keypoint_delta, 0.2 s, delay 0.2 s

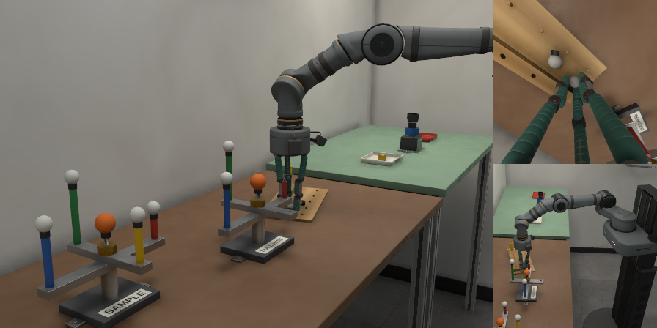R 108 423 1293, 1 100 -1, 91 -1 -41, 23. Base. Camera 1253, 0 24 97, 100 0 0

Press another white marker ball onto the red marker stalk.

R544475473521499492480499510
